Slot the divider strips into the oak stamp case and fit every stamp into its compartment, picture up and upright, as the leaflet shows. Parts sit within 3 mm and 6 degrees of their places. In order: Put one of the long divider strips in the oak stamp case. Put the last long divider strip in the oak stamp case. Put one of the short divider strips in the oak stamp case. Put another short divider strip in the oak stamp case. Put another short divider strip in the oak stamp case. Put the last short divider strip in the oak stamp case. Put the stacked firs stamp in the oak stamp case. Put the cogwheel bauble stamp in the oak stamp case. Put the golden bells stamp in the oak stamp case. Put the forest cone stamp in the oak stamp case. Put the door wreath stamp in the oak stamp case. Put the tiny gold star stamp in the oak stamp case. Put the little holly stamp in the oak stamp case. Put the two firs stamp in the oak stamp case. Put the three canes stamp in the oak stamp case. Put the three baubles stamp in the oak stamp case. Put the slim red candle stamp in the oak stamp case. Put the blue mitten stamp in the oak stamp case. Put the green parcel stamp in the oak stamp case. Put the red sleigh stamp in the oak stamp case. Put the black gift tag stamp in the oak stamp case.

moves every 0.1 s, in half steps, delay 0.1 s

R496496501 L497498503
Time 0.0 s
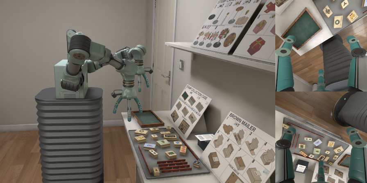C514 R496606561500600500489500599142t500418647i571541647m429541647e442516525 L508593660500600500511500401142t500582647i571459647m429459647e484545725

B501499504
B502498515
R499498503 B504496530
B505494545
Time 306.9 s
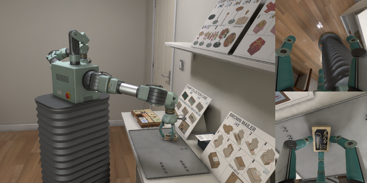C514 R557658609500600500444500417049t500467646i528517646m473516646e531577546 L400592735500600500600500510142t500582647i571459647m429459647e336558750

R492440509
R485420524500498500500m505497499
R468410555500486500500e518478530
R451416586500470500500e532480559
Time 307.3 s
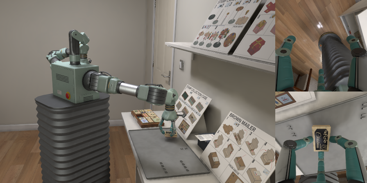C514 R557651610500600500444501417048t500468646i528517646m474515646e531575546 L400592735500600500600500510142t500582647i571459647m429459647e336558750

R437438614497448499500e546480588
R429464629497430497500e548488608
R429484629497416497500
R430492626497410497500
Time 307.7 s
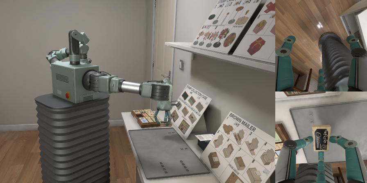C514 R549640625501600500465500407048t500468646i528517646m474515646e536572556 L400593735500600500600500510142t500582647i571459647m429459647e336558750

R433496617497408497500i493494498
R436496612497406497500
R437496609495406497500
R439496609495406497500
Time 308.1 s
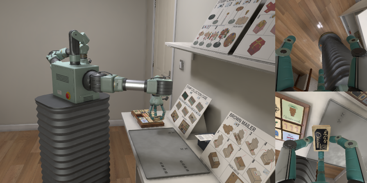C514 R538640645503600499514498401048t500468646i528517646m474515646e542571576 L400592735500600500600500509142t500582647i571459647m429459647e336558750

R440498611495408497500
R438498611495408497500
R435498616494408500500i494493498
R434498619493408498500
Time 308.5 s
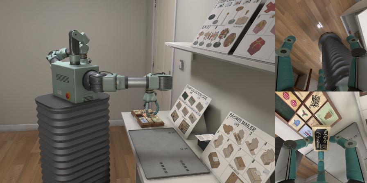C514 R529640663506600498561495421048t500468646i528517646m474515646e544569597 L400592735500600500600500510142t500582647i571459647m429459647e335558750

R433502617494416500500
R438508611496426499500
R447518594496444499500
R457526575497460499500
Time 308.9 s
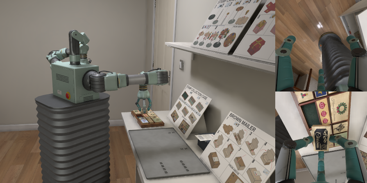C514 R519640682507600496590492458048t500467646i529516646m474515646e540567619 L400593735500600499600500510142t500582647i571459647m429459647e335558750

R472530549500476500500
R484530527
R492524509
R498518501500498500500
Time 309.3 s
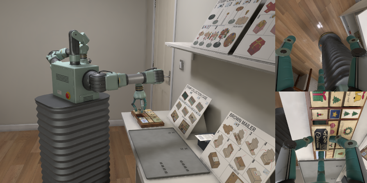C514 R513645692508600496596491475048t500467646i529516646m474515646e535569631 L400593735500600499600500510142t500582647i571459647m429459647e335558750

R499512498
R499508498
hold
R499500498502500499500m503498499
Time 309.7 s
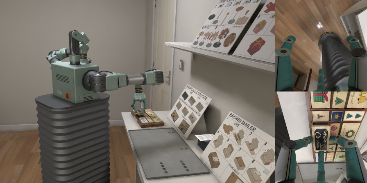C514 R513648692508600496597491476048t500467646i529516646m474515646e535571632 L400592735500600499600500509142t500582647i571459647m429459647e335558750

hold
hold
hold
hold
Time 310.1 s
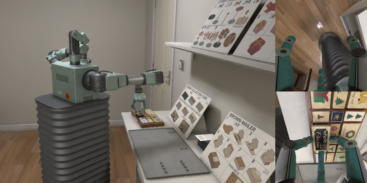C514 R513648693508600497597491476048t500467646i529516646m474515646e535571632 L400593735500600499600500510142t500582647i571459647m429459647e335558750

hold
R501496496
hold
hold
R501498496
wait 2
R501500496
R501504496501500502500
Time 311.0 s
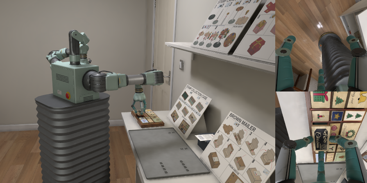C514 R513648692508600497597491475048t500467646i529516646m474515646e535571631 L400593735500600499600500510142t500582647i571459647m429459647e335558750

R501508496501502504500
R499510498
R499510498503502503500
R499512498
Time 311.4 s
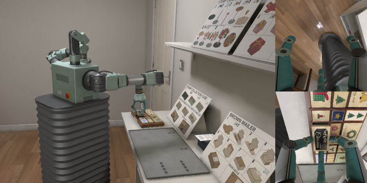C514 R513650692507600497596492475048t500467646i529516646m474515646e536572631 L400593735500600499600500510142t500582647i571459647m429459647e335558750

R501512496
R501512496
R501510496m502497499
R499510498
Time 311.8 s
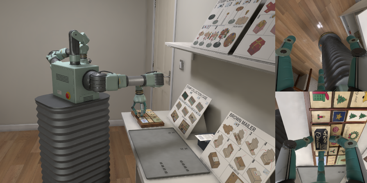C514 R513652692506600498596493474048t500467646i529516646m474515646e536574630 L400593735500600499600500510142t500582647i571459647m429459647e335558750

R497508499
R496504501
R496500501
hold
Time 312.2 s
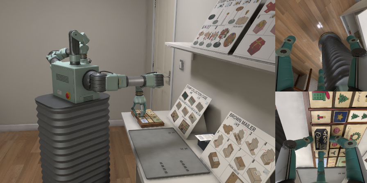C514 R513654692506600498596493474048t500467646i529516646m474515646e535575631 L400593735500600499600500510142t500582647i571459647m429459647e335558750

R497498499
hold
hold
Rt500504499i496496498m502499499
R499500498t500501500i499499500m501500500
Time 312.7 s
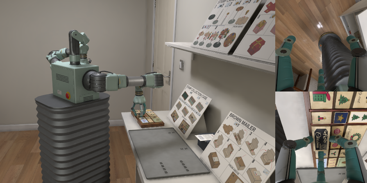C514 R513654693506600498596493474049t500467646i529516646m474515646e535575631 L400593735500600499600500510142t500582647i571459647m429459647e335558750

R499498498t500499500i501501500m499501500
Rt500497500i502501500m498501500
R499494498t500496500i504502500m496502500
R499492498t500494500i505503500m493504500
Rt500496500i504502500
R501492496
